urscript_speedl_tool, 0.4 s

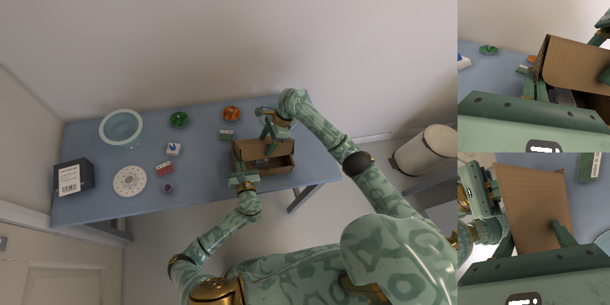R 144 798 436, -31 92 -26, -16 22 96, 72. L 44 836 398, -16 15 98, 99 1 16, 2. Base. Camera 945, 1 89 45, 100 -1 0

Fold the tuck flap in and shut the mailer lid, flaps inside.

speedl(in_tool([0.000, 0.000, 0.000, 0.00, 0.00, 0.00]), a=5) # right
rq_move(91) # right
speedl(in_tool([0.001, -0.001, -0.004, -0.01, 0.00, 0.00]), a=5) # left
rq_move(208) # left
set_base([0.000, 0.000, 0.000])
